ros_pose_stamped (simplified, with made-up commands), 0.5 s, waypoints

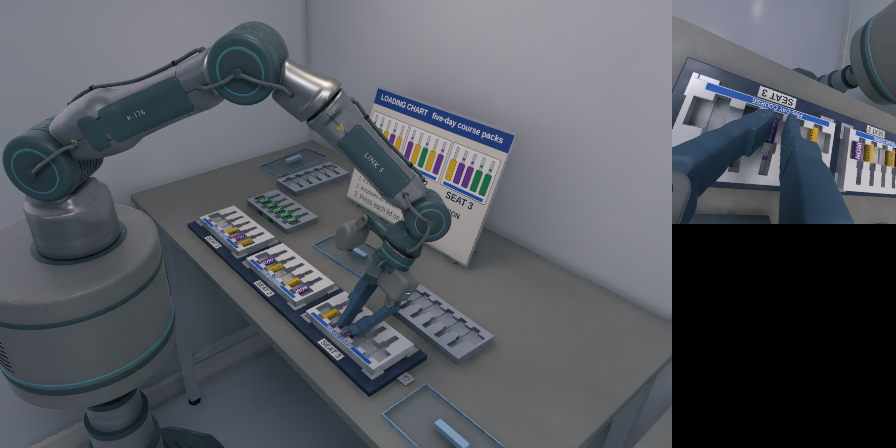R 302 -460 49, -47 29 -84, 16 96 24, 13. Base. Camera -257 -972 718, 61 60 -52, 69 -72 -1
pose: {position: {x: 0.3023, y: -0.4597, z: 0.0489}, orientation: {x: -0.047, y: -0.957, z: -0.138, w: 0.250}}
gripper: {position: 0.0128}
base: {forward: 0.0000, left: 0.0000, turn_left: 0.000}

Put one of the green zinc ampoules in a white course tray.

pose: {position: {x: 0.3450, y: -0.3769, z: 0.0722}, orientation: {x: -0.046, y: -0.958, z: -0.142, w: 0.246}}
gripper: {position: 0.0118}
base: {forward: 0.0001, left: 0.0003, turn_left: 0.000}
